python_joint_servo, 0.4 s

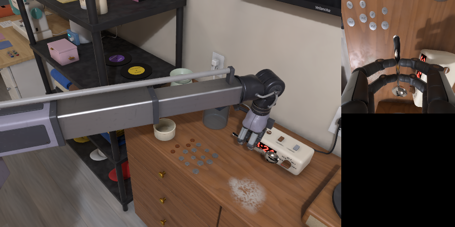R joints 71 217 219 2 -92 -34, 353 -855 98, 2 4 -100, 80 -60 -1, 4, tips 18 -10 131, 18 10 130, -18 8 130, -18 -9 131. Torso joints 859. Camera -356 -611 782, 78 3 -62, 4 -100 0
arm.servo_j([1.240, 0.217, 0.219, 0.034, -1.607, -0.590])
arm.gripper.move(0.004)
arm.move_thumb(0.018, -0.010, 0.131)
arm.move_index(0.018, 0.010, 0.130)
arm.move_middle(-0.018, 0.008, 0.130)
arm.move_ring(-0.018, -0.009, 0.131)
torso.move(0.859)

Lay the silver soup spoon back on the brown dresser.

arm.servo_j([1.278, 0.205, 0.207, -0.110, -1.457, -0.780])
arm.gripper.move(0.000)
arm.move_thumb(0.018, -0.007, 0.129)
arm.move_index(0.018, 0.004, 0.127)
arm.move_middle(-0.018, 0.006, 0.129)
arm.move_ring(-0.018, -0.004, 0.127)
